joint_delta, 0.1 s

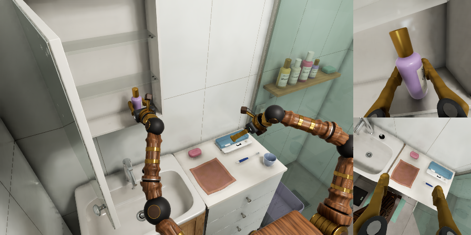R joints 157 34 58 92 -57 -72 -147, 491 -169 1212, 54 15 -83, 26 -97 -1, 100. L joints 111 19 115 47 41 50 33, 762 229 1332, 100 3 -9, 3 -100 0, 41. Torso joints 291. Camera -83 440 1923, 71 -34 -62, -44 -90 -1

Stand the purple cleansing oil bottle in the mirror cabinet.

L496501501500502492499490
